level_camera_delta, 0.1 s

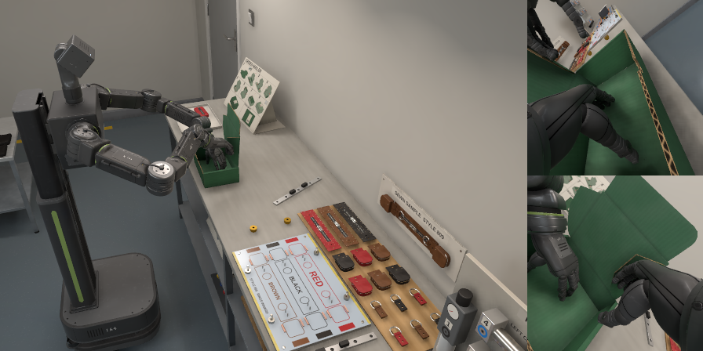R -173 995 1656, 16 98 14, 75 -21 62, 53, tips 12 6 105, 18 72 105, 3 71 105, -11 72 103, -23 74 92. L -223 1113 1753, 2 100 -2, -63 3 78, 81, tips 13 10 103, 18 -89 104, 3 -89 106, -10 -90 102, -23 -87 86. Base. Camera 1947, 0 55 83, 100 -1 0

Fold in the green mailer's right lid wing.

R517503530501525497501t500501500i500500500m501500500r500500500l500499500 L499508500502501503500t500499500i500500500m501497500r500500500l500500500 B500500500
